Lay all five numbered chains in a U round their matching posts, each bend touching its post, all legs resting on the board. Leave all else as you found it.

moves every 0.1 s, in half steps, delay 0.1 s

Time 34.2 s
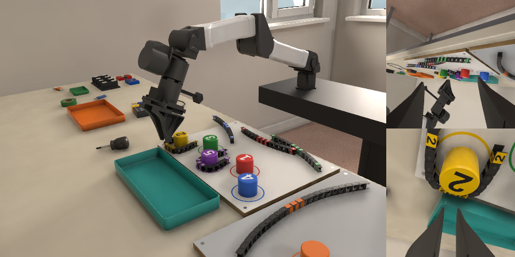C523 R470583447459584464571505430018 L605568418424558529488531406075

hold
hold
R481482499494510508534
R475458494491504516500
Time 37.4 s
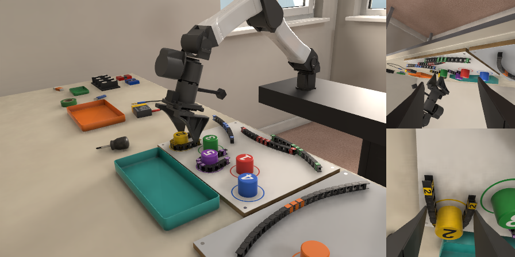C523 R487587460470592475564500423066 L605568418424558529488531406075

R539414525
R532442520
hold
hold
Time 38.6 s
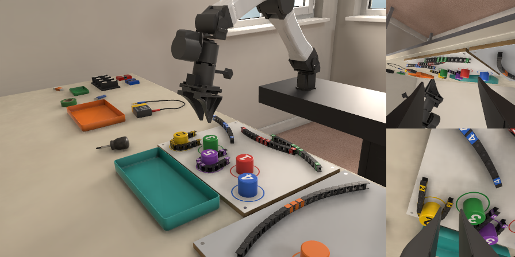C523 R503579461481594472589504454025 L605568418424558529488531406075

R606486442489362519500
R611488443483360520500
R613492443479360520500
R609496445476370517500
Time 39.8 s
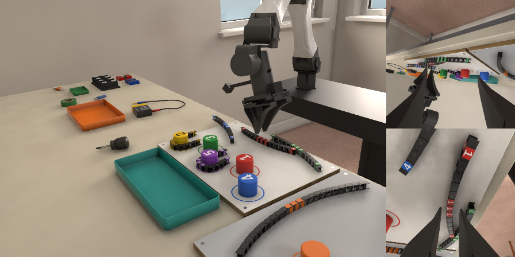C523 R538585453518591463578510561025 L605568418424558529488531406075

R510508490494494498500
R513532492496496495500
R514542488
R514548483495498494500
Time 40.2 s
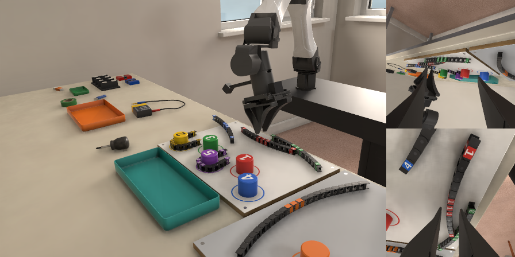C523 R538586453518591463578510562025 L605568418424558529488531406075

R514550483496500495500
R518550485499502494500
R519544491500504493500
R518538495502504494500
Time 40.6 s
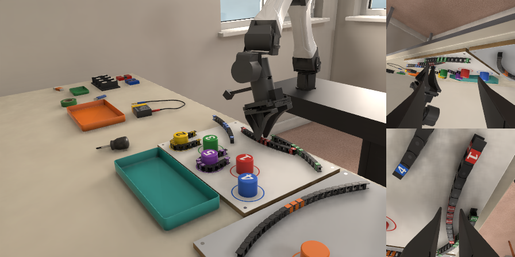C523 R539591451518591462578510562025 L605568418424558529488531406075

R516532499502502494500
hold
hold
hold
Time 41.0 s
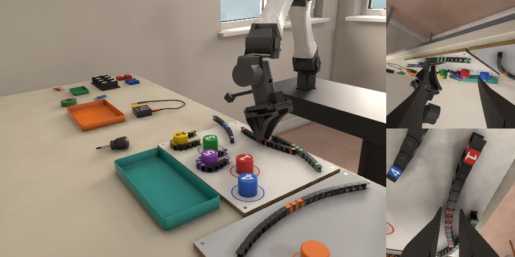C523 R539592451519591462579509561025 L605568418424558529488531406075

R513524499502500494483
hold
hold
hold
hold
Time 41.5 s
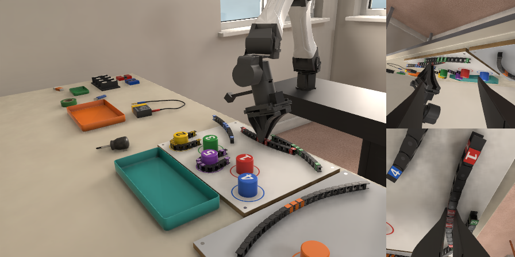C523 R539592451519591462579509561010 L605568418424558529488531406075

hold
R505482496498502499500
R499448494498504503500
R505438506504504501500
R511436515514506498500
R508436503518508495500
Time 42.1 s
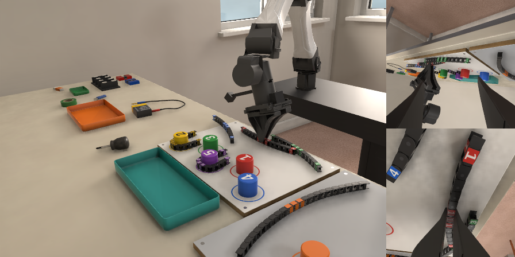C523 R539590452519591463579507560010 L605568418424558529488531406075

R500446486519510494500
R488454458515512496500
R477472435510512500500
R473496427509512504500
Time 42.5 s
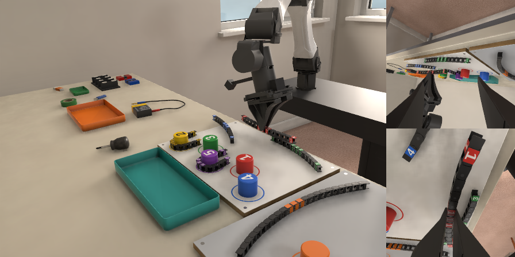C523 R537579446518591464581507558010 L605568418424558529488531406075

R471506426507510507500
R465508424504508512500
R459506423500504514500
R452510425497502518500
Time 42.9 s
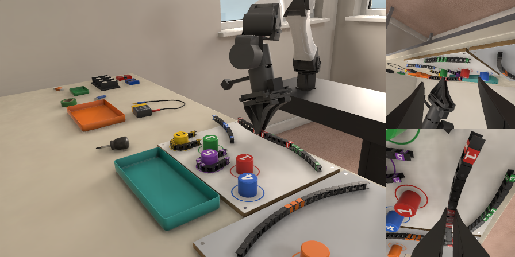C523 R532578433513591461582512556010 L605568418424558529488531406075

R446514431498500520500
R435520443498500520500
R426522453498502520500
R425520460499502519500
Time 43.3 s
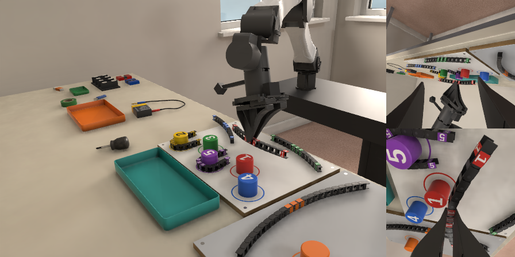C523 R525577422506590456581522554010 L605568418424558529488531406075

R426516466499502519500
R440514475501502516500
R452512488504502512500
R467516502
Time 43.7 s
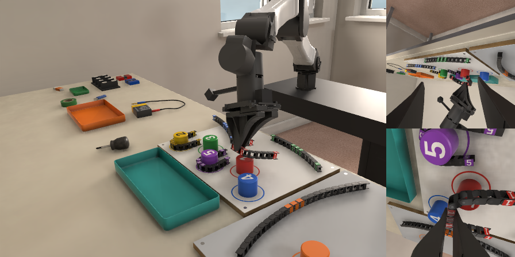C523 R516577413497587450579532552010 L605568418424558529488531406075

hold
R487520515
R490524518509500501500
hold
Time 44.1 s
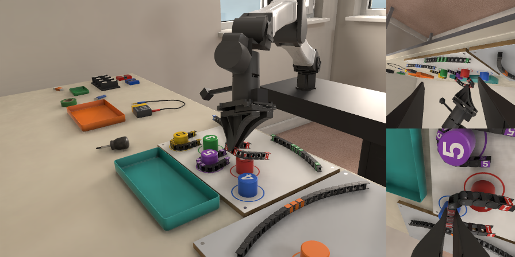C523 R513576412495586449578535552010 L605568418424558529488531406075

hold
R499530512506498495500
R504538508505496489500
R506550509508496486500
R503560509509496484500
R505568511510496482500
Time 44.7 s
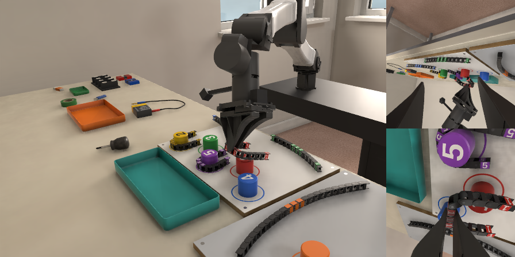C523 R513577412496586449578535552010 L605568418424558529488531406075

R505568513511496481500
R506564512510496482500
R506560509509496484500
R508554510508496486500
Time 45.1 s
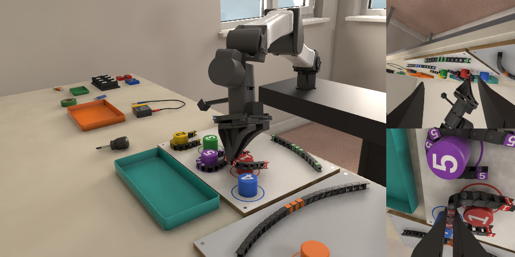C523 R512584411500587451579529553010 L605568418424558529488531406075

R505540506
R502528504502496490500
hold
hold
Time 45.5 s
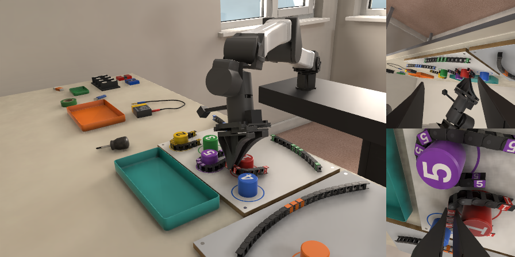C523 R512586411502587451580528554010 L605568418424558529488531406075

hold
R505526511505496493508
hold
hold
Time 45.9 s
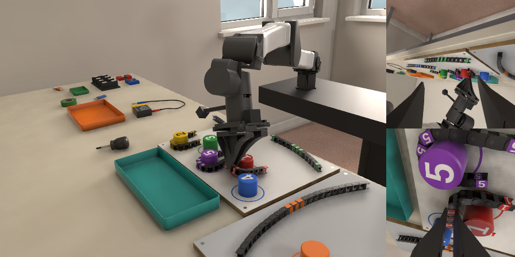C523 R512587411503588452580527554018 L605568418424558529488531406075

hold
hold
hold
hold
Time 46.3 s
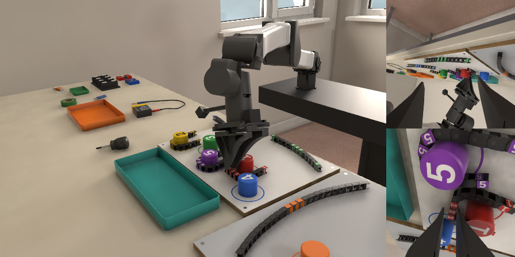C523 R512587411503588452580527554018 L605568418424558529488531406075

hold
R500466486493502507500
R496418468486506520500
R491408474489514526500
R484414489495528531500
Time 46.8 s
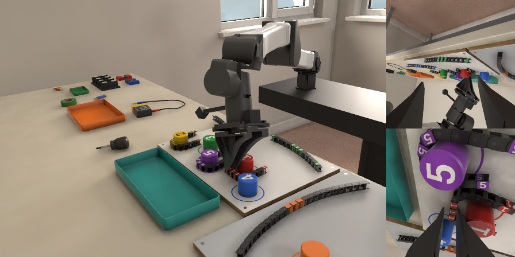C523 R512587411503588453580527554018 L605568418424558529488531406075

R486438495499548526500
R486464495499572519500
R486490492491596509500
R491518499486616495500
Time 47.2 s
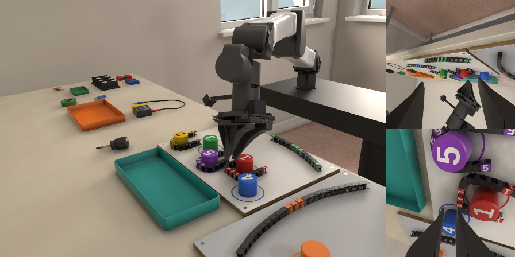C523 R512580410486588454585534540018 L605568418424558529488531406075

R483524496474630489500
R472524491463638484500
R462512488452642481500
R456496486444640478500
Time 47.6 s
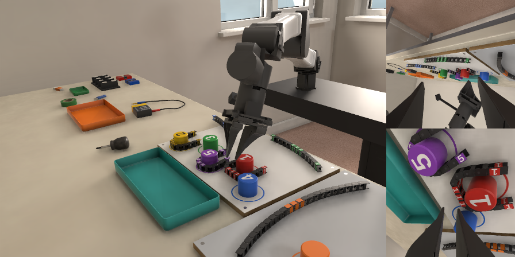C523 R512581411468586459595529488018 L605568418424558529488531406075

R462470481437632475500
R466446476432622479500
R466452486441604483500
R470454498454584490500
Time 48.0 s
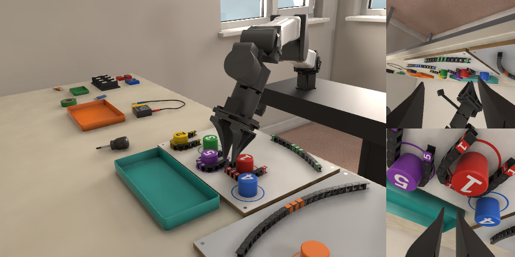C523 R509582410457582463575510435018 L605568418424558529488531406075

R471444497465560498500
hold
hold
hold
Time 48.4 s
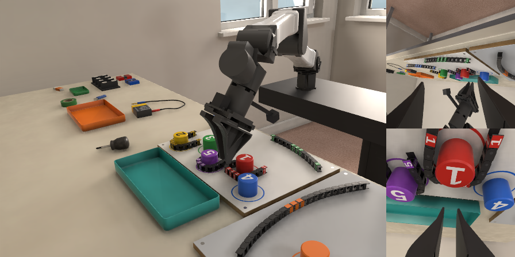C523 R508580410452580465557498418018 L605568418424558529488531406075

R488514506497508500534
R491552509504504498500
R493574507
R495572497500502497500
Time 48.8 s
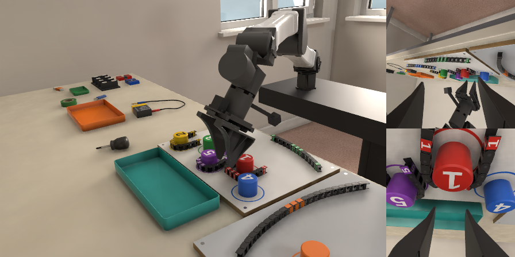C523 R508583410452581466554497416052 L605568418424558529488531406075

R502550480492500497500
R513522468485496497500
R525484468483496496500
R537464479485496494500
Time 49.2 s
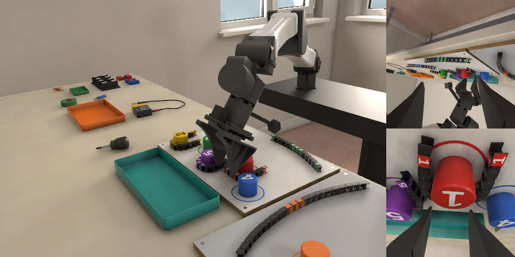C523 R509588409453581465554496416052 L605568418424558529488531406075

R551472507496496488500
R560482525504498483500
R560486525504498483500
R551486521503498485500
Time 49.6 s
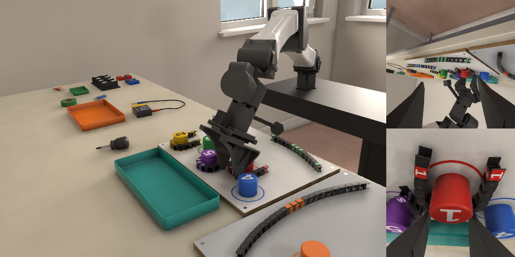C523 R513589411456583467555495416052 L605568418424558529488531406075

R540484516
hold
R529482503
hold
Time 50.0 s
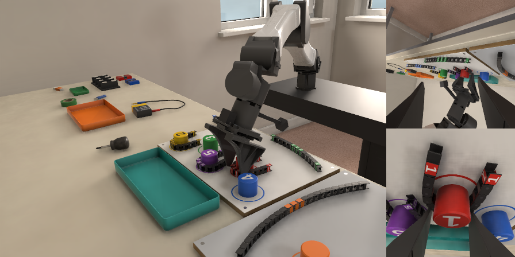C523 R516590414459585468554495416052 L605568418424558529488531406075

hold
hold
R522476500501494496514
R519472501501490498500
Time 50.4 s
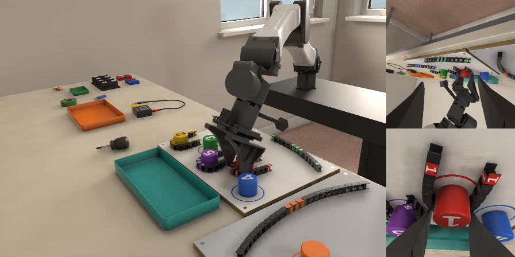C523 R516590414459585468554495416054 L605568418424558529488531406075

R523472502501488498500
R530474502501488496500
R539474507499492492500
R545472512497496491500
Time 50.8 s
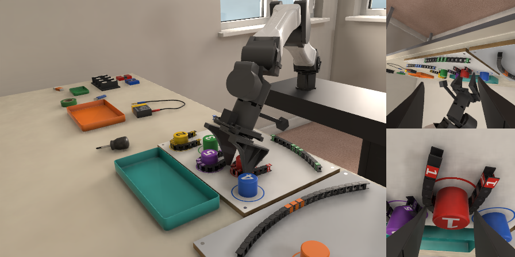C523 R517590414460586469556496417066 L605568418424558529488531406075

R554472521499498487500
R565474526503500485500
R565460526504500483500
R565440529504500483500
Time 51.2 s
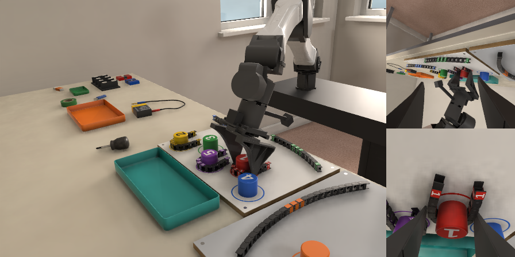C523 R523591418464589472556496418066 L605568418424558529488531406075

R560408530503500485500
R553382525500500486500
R546380518
R539392510498500489500
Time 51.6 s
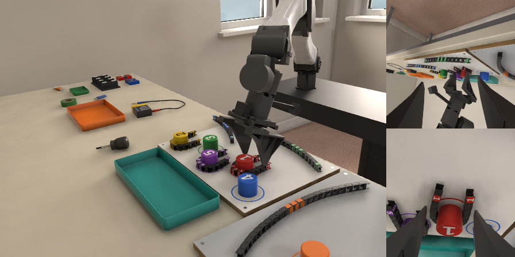C523 R528585421468591474556496417066 L605568418424558529488531406075

R532416503
hold
hold
hold
